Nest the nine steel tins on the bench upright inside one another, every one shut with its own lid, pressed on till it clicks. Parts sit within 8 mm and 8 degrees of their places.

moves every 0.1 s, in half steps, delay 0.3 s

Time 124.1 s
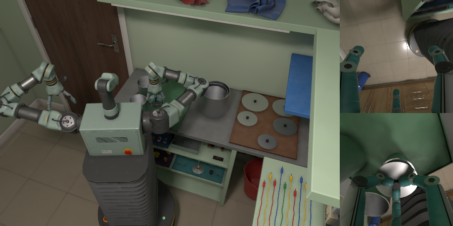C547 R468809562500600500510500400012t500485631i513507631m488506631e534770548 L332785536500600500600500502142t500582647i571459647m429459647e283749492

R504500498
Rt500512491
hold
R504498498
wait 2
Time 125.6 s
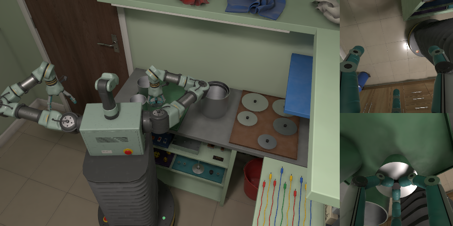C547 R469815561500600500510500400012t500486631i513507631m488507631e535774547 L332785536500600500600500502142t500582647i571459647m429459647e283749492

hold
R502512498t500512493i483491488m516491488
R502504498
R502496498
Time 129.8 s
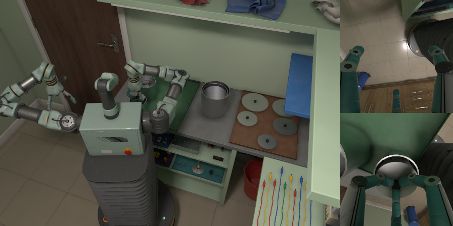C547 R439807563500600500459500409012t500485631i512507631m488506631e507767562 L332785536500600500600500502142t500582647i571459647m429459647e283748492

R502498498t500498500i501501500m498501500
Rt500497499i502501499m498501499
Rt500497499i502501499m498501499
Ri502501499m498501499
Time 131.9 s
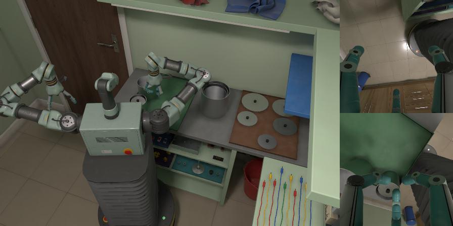C547 R472789556499600500459500409027t500478633i518510632m481511633e538753545 L332785536500600500600500502142t500582647i571459647m429459647e283748492

R644518451
R642520447
R641522443
R637522439
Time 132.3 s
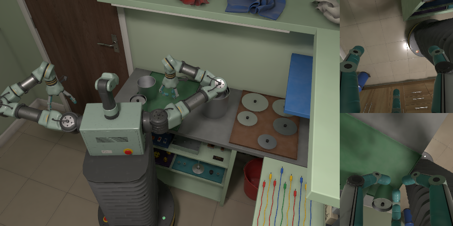C547 R495789550500600500459500409027t500478633i518510632m481511633e557753524 L332785536500600500600500502142t500582647i571459647m429459647e283749492

R635522435
R633524431
R633524427
R631528425
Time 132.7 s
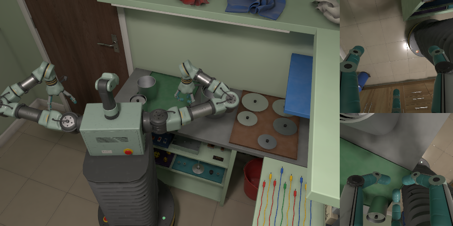C547 R518793542499600500459500409027t500478633i518510632m481511633e568756498 L332785536500600500600500502142t500582647i571459647m429459647e283748492

R631530425
R629534425
R629538429
R631542433e479502400
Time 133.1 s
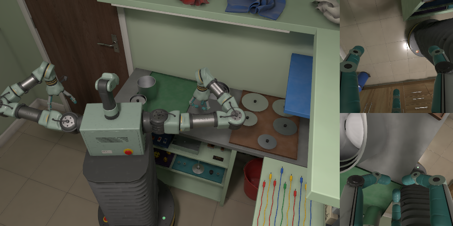C547 R538797532499600500459500409027t500478633i518510632m481511633e571758473 L333785536500600500600500502142t500582647i571459647m429459647e283748492

R631546437
R631550441
R633552445
R632554449e490504470
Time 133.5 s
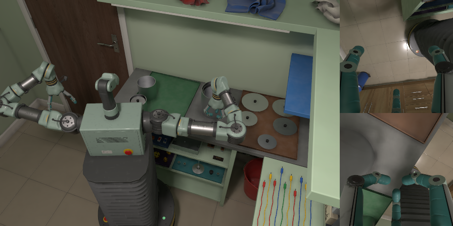C547 R559803521499600500459500409027t500478633i518510632m481511633e569758453 L333785536500600500600500502142t500582647i571459647m429459647e283748492

R632554453e496506488
R634554457e500508500
R634554459e506510514
R636550459e510510526
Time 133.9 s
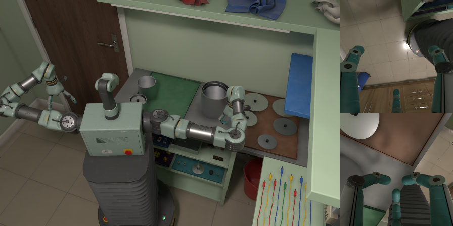C547 R579812512499600500459500409027t500478633i518510632m481511633e566758444 L333785536500600500600500502142t500582647i571459647m429459647e283748492

R638546461e516510542
R638538461e517508558
R638532463e517508576
R628522467e519508586
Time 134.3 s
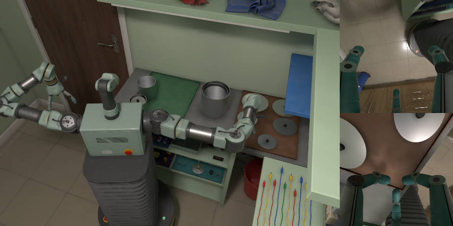C547 R600820506499600500459500409027t500478633i518510632m481511633e566759445 L333785536500600500600500502142t500582647i571459647m429459647e283749492

R608512471
R576502481
R542498488
R516496496
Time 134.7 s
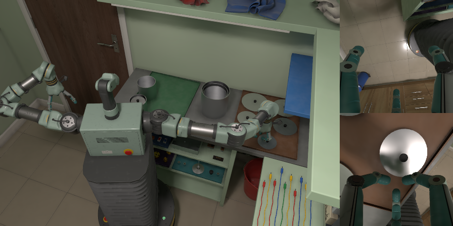C547 R622827500499600500459500409027t500478633i518510632m481511633e569761455 L333785536500600500600500502142t500582647i571459647m429459647e283748492

hold
hold
hold
hold
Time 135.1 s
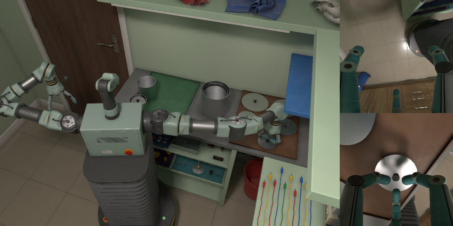C547 R632827498499600500459500409027t500478633i518510632m481511633e571761464 L333785536500600500600500502142t500582647i571459647m429459647e283749492

hold
R496496500
hold
R494494498
R496496498
hold
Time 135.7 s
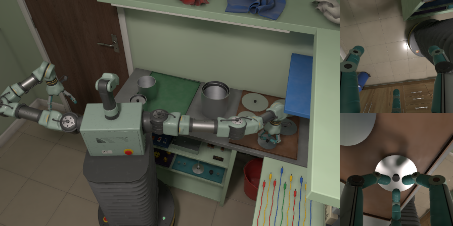C547 R632827498500600500459500409027t500478633i518510632m481511633e571761464 L333785536500600500600500502142t500582647i571459647m429459647e283748492

hold
R498514500
R498530500
R498540500
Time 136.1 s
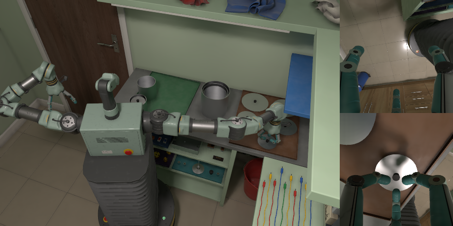C547 R632827498500600500459500409027t500478633i518510632m481511633e571761463 L333785536500600500600500502142t500582647i571459647m429459647e283748492

R500538498t500505500i497498501m504498500
R500524498t500506500i496498501
R500512498i496498500m505498500
R498502498t500504500i495497500m505497500
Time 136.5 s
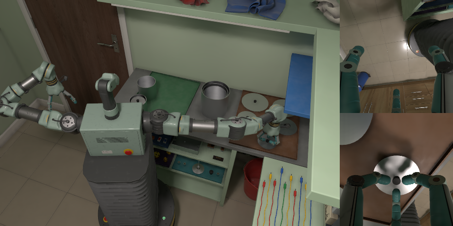C547 R632832498500600500459500409027t500478633i518510632m481510633e571762464 L333785536500600500600500502142t500582647i571459647m429459647e283748492

Rt500499500i495497500
Rt500499500i499500500m501499500
Rt500505496i492496494m507496494
Rt500512492i486493488m514492488
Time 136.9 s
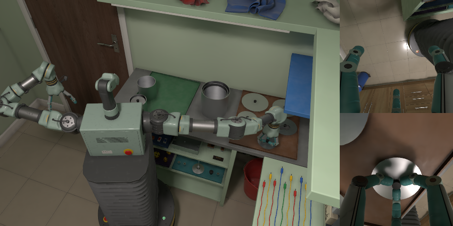C547 R632834498500600500459500409016t500484633i514508633m486508633e571763465 L333785536500600500600500502142t500582647i571459647m429459647e283748492

R498500500t500515489i481490484m519490484
R496488502t500513491i483490486m518490486
R492466504
R474446518m517490487
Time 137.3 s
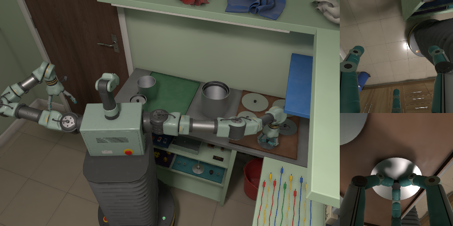C547 R632835498500600500459500409013t500485631i512507631m488507631e571763465 L333785536500600500600500502142t500582647i571459647m429459647e283748492

R450430538
R421424557e496484458
R399426569e494488462
R385430573e494492470
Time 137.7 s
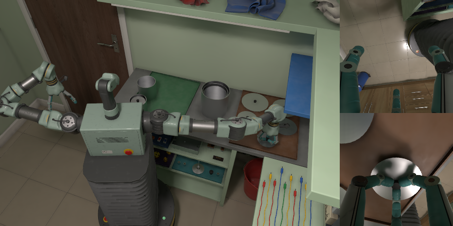C547 R630830499500600500459500409012t500485631i512507631m488507631e571762464 L333785536500600500600500502142t500582647i571459647m429459647e283748492

R375436569e494490474
R367438561e496492480
R364438551
R360438543
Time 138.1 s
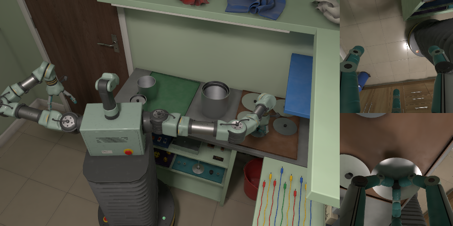C547 R615819510500600500459500409012t500485631i512507631m488507631e570759457 L333785536500600500600500502142t500582647i571459647m429459647e283748492

R358440535
R354442531e500496500
R354446527e504502514
R352448529
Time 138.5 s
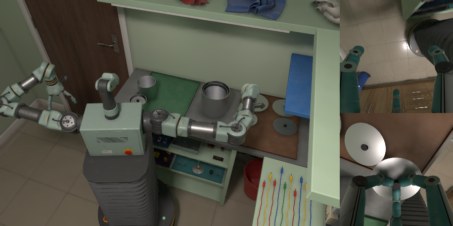C547 R594810519501600500459501409012t500485631i512507631m488507631e569758453 L333785536500600500600500502142t500582647i571459647m429459647e283748492

R352452529
R352456533
R352462535
R352468543
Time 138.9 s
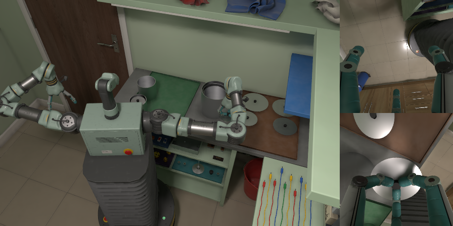C547 R572802523501600500459501409012t500485631i512507631m488507631e569757454 L333785536500600500600500502142t500582647i571459647m429459647e283748492

R352476549
R353484557
R357492563
R359498567
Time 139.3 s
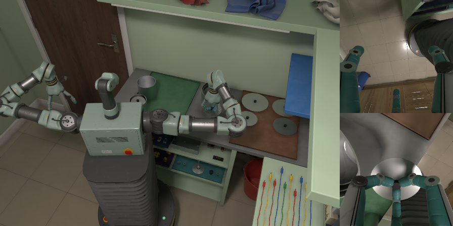C547 R549796529501600500459501409012t500485631i512507631m488507631e571757464 L333785536500600500600500502142t500582647i571459647m429459647e283748492

R361504571
R363508573
R363512573m516489486e444504668
R361514571e433504663
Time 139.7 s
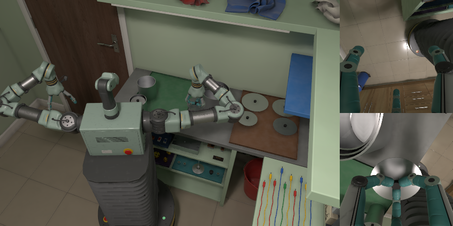C547 R527795540501600500459500409012t500485631i512507631m488507631e571757486 L333785536500600500600500502142t500582647i571459647m429459647e283748492

R359516567
R357516561
R355516557
R354514549
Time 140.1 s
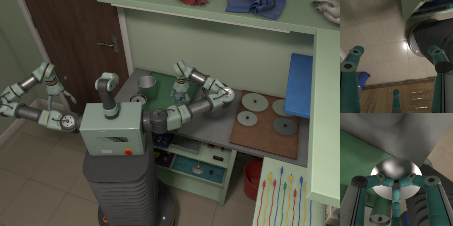C547 R505798551501600500459500409012t500485631i512507631m488507631e563757512 L332785536500600500600500502142t500582647i571459647m429459647e283748492

R352514543
R350512533
R348512525
R346512515
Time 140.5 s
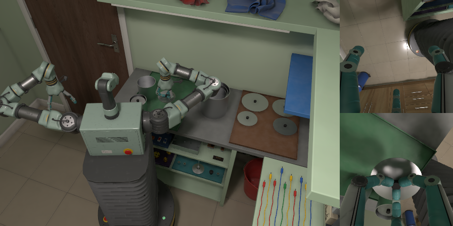C547 R483800560501600500459500409012t500485631i512507631m488507631e548759535 L332785536500600500600500502142t500582647i571459647m429459647e283748492

R348512507
R360510497
R384508491
R418506487
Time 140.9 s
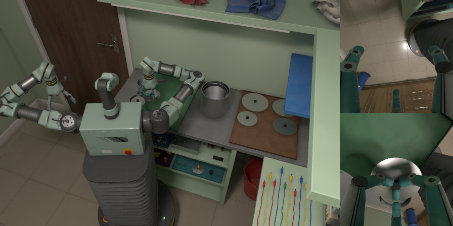C547 R459803565501600500459500409012t500485631i512507631m488507631e528761552 L332785536500600500600500502142t500582647i571459647m429459647e283748492

hold
hold
R498498496
R502498498500500502500
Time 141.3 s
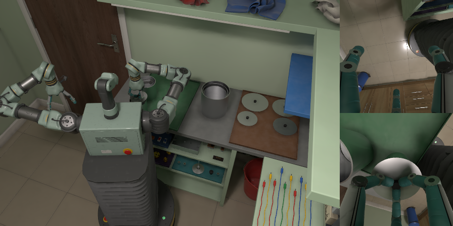C547 R440804564501600500459500409012t500485631i512507631m488507631e509762561 L332785536500600500600500502142t500582647i571459647m429459647e283748492

hold
R500500498
R502510498i484489487e496518500
R502522496
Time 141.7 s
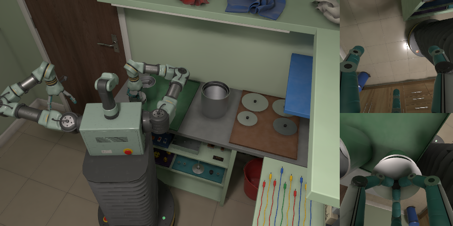C547 R439805564500600500459500409012t500485631i512507631m488507631e507763562 L332785536500600500600500502142t500582647i571459647m429459647e283748492

R504530496
R502532496
R502532498
R502532498
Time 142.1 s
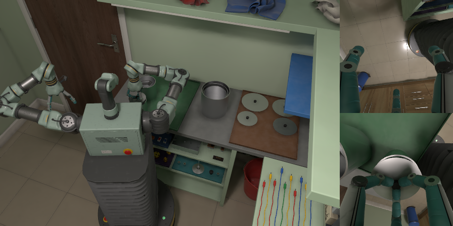C547 R439807563500600500459500409012t500485631i512507631m488507631e507765562 L332785536500600500600500502142t500582647i571459647m429459647e283749492

R502524498
hold
Ri483491487m517491487
hold
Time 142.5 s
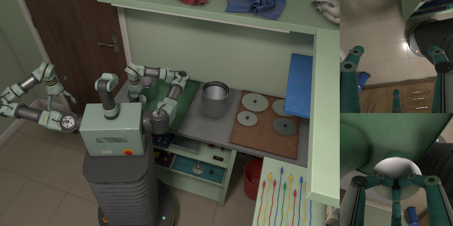C547 R439811563500600500459500409012t500485630i513506630m489507630e507768562 L332785536500600500600500502142t500582647i571459647m429459647e283749492

hold
hold
R502510498
R500502498
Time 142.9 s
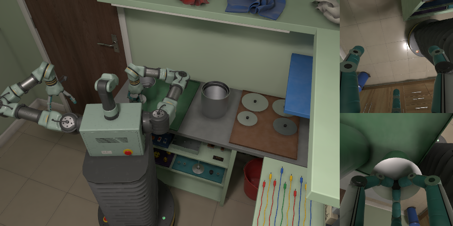C547 R439811563499600501459500409012t500485630i513506629m489507630e508769561 L332785536500600500600500502142t500582647i571459647m429459647e283749492

R500496498
R500486498
R500474500
R500460500
R502436502
R504418504
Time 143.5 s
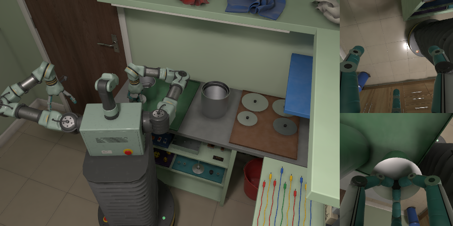C547 R439810564500600500459500409012t500485630i513506630m489507630e507768562 L332785536500600500600500502142t500582647i571459647m429459647e283749492

R506394510
R508374516
R510364524
R514366530
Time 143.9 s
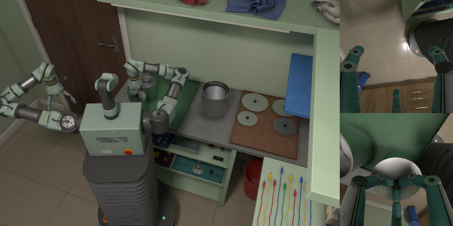C547 R439802564500600500459500409012t500485631i513506630m489507631e507763562 L332785536500600500600500502142t500582647i571459647m429459647e283749492

R516382538
R518404548
R521430564
R527452580e496460492
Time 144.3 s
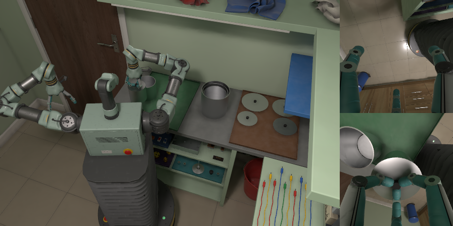C547 R440782568500600500459500409012t500485631i513506630m489507631e507747561 L332785536500600500600500502142t500582647i571459647m429459647e283749492

R533470600
R537484612
R537500612
R533514600
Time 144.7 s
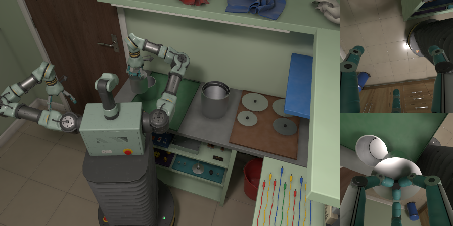C547 R443771579500600499459499409012t500485631i513506630m489507631e507736558 L332785536500600500600500502142t500582647i571459647m429459647e283749492

R527522578
R520524554
R512516530
R508508514
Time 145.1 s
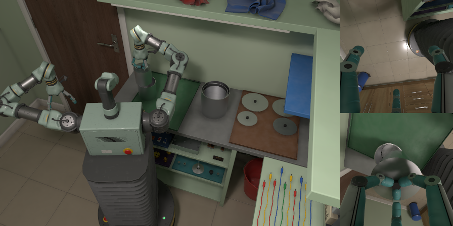C547 R449772596500600499459499409012t500485631i513506630m489507631e505734559 L332785536500600500600500502142t500582647i571459647m429459647e283748492

hold
hold
hold
R502494496
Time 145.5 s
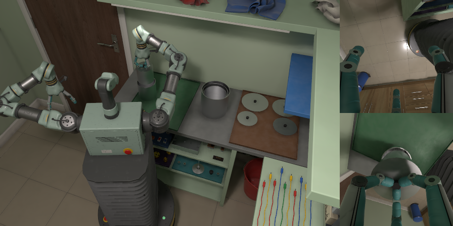C547 R450775602500600500459500409012t500485631i513506630m489507631e504735559 L332785536500600500600500502142t500582647i571459647m429459647e283748492

hold
R502494494
R504494494
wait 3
R502506496m516489486
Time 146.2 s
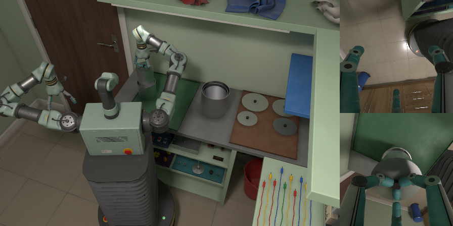C547 R451775602500600500459500409012t500485631i513506630m489507631e504735559 L332785536500600500600500502142t500582647i571459647m429459647e283748492

R502520496
R502536496
R502548496
R502558496
R502564496
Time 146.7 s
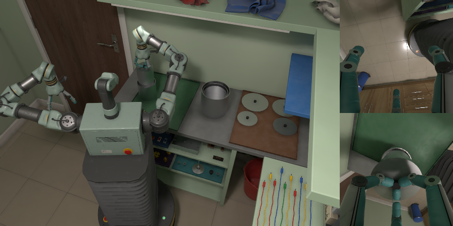C547 R451777602500600500459500409012t500485631i512506630m489507631e504736559 L332785536500600500600500502142t500582647i571459647m429459647e283748492

R502566498
R502568498
R502568498
R502568496
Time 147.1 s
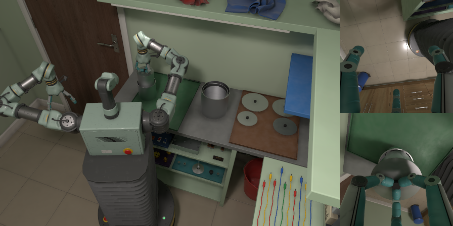C547 R451786602500600500459500409012t500485631i512506630m488507631e506743561 L332785536500600500600500502142t500582647i571459647m429459647e283748492

R502568496
R502566496e500558504
R502560498e498556504
R500552498t500510493i487493490m513492490e498546502
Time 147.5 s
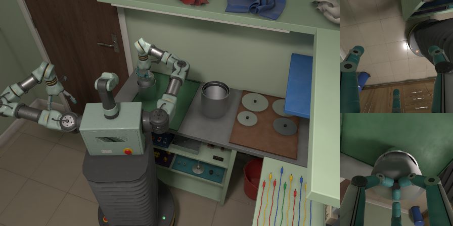C547 R451797602500600500459500409012t500485631i512506630m488507631e508751561 L332785536500600500600500502142t500582647i571459647m429459647e283748492

Rt500503498i495497497m505497497
R500510496t500499500i501500500m499500500
Rt500498500i501501500m499501500
Rt500497500i502501500m498501500
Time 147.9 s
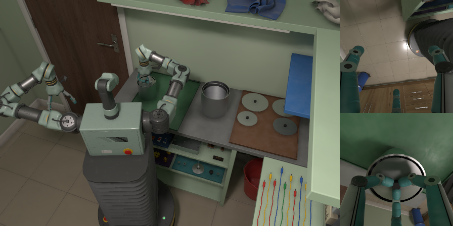C547 R451808602500600500459500409012t500485631i512506630m488507631e508759562 L332785536500600500600500502142t500582647i571459647m429459647e283749492

Rt500497499i502501499m498501499
Ri502501499m498501499
hold
Rt500499501i501501501m498501501
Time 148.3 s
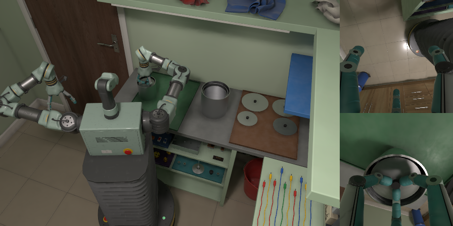C547 R451809601500600500459500409019t500481631i515508631m486508631e508760562 L332785536500600500600500502142t500582647i571459647m429459647e283749492

Ri502502502m498501502
Rm498501502
R504498500t500500501m498501501
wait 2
Rm499501500
hold
Rt500499500
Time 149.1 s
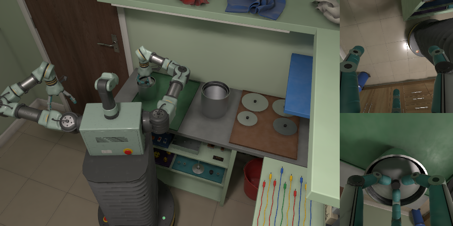C547 R451809602500600500459500409025t500479632i518510632m483510632e508760562 L332785536500600500600500502142t500582647i571459647m429459647e283749492

hold
R502486498t500498500i501501500m499500500
R504462496
R512430490
R528402478
R548388460
R571388445
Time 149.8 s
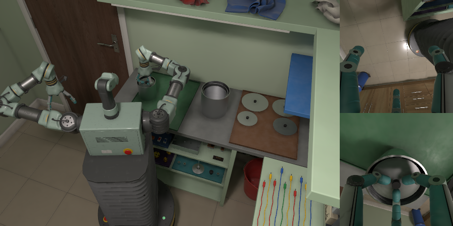C547 R451808602500600500459500409027t500478632i518511632m481511632e508759562 L332785536500600500600500502142t500582647i571459647m429459647e283749492

R589404429
R603428417
R613454409
R617476403
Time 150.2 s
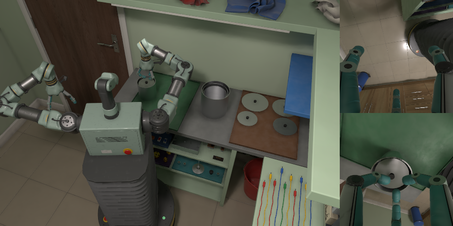C547 R456792597500600500459500409028t500478632i519511632m481511632e514749559 L332785536500600500600500502142t500582647i571459647m429459647e283749492

R619494401
R619508401
R619518401
R617524401
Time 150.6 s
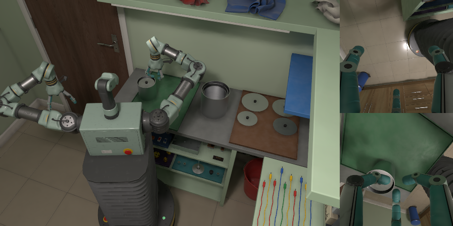C547 R473783585500600501459500409028t500478632i519511632m481511632e531744549 L332785536500600500600500502142t500582647i571459647m429459647e283749492

R615528399
R615532399
R613532399
R613534399
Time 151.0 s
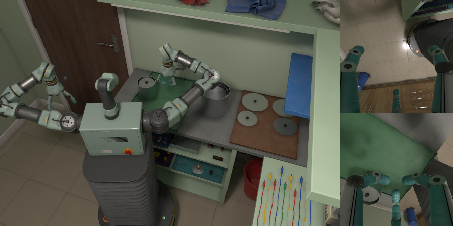C547 R491785569500600501459500409028t500478632i519511632m481511632e549747533 L332785536500600500600500502142t500582647i571459647m429459647e283749492

R611532397
R611532395
R609530395
R611528397
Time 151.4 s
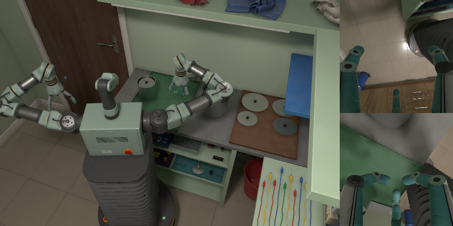C547 R509791554499600501459500409028t500478632i519511632m481511632e563751513 L332785536500600500600500502142t500582647i571459647m429459647e283749492

R613528401
R617528405
R625528417
R633530435
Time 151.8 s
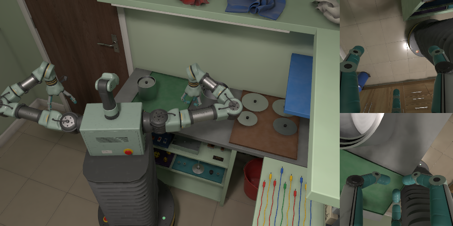C547 R526796538499600500459500409028t500478632i519511632m481511632e571757487 L333785536500600500600500502142t500582647i571459647m429459647e283749492

R638532461
R642536487
R644538513e500496486
R642542531e504498516
